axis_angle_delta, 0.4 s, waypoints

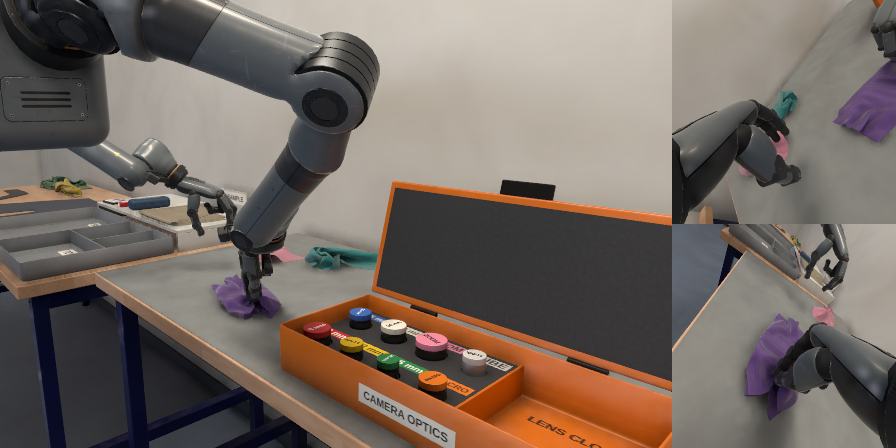R 410 -36 41, 2 4 -100, 36 93 4, 0, tips 16 39 124, 23 47 124, 6 49 125, -14 42 56. L 498 251 114, 16 -9 -98, -82 54 -18, 50, tips 16 -13 124, 27 -80 124, 6 -80 125, -13 -40 67. Camera -159 -885 397, 67 71 -21, 73 -68 0

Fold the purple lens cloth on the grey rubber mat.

right position: 0.0 0.1 0.6; rotation: -0.88 0.34 0.34 0.6; thumb: 0.3 2.2 -0.9; index: 0.0 -0.8 -0.4; middle: 0.0 -1.0 -0.6; ring: 0.0 0.0 0.0
left position: 0.1 0.0 0.0; gripper: 5.1; thumb: 0.0 0.0 0.0; index: 0.0 0.0 0.0; middle: 0.0 0.1 -0.1; ring: 0.0 0.0 -0.1
